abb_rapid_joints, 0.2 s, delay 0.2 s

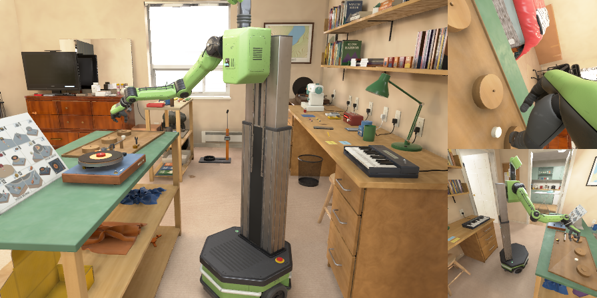R joints 11 49 72 -68 22, 432 -658 137, -36 -48 -80, 79 -61 1, 22, tips 15 21 124, 15 72 125, 6 43 74, -10 40 66. Torso joints 799. Base. Camera 1021 1163 475, -57 -77 -27, -80 59 0
MoveAbsJ [10.8,48.7,72.2,-68.2,21.9], vmax, fine, tool0;
g_MoveTo 21.6;
Set_thumb [15.1,21.2,124.0];
Set_index [15.1,72.4,125.0];
Set_middle [6.2,43.2,73.8];
Set_ring [-9.9,40.3,66.1];
Set_torso [798.6];
Set_base [0.0,0.0,0.0];

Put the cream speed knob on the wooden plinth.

MoveAbsJ [10.8,48.6,72.1,-68.1,21.9], vmax, fine, tool0;
g_MoveTo 21.4;
Set_thumb [15.3,21.2,124.0];
Set_index [15.0,72.5,125.0];
Set_middle [5.8,43.1,73.1];
Set_ring [-9.9,39.9,65.4];
Set_base [95.2,-8.1,-10.0];
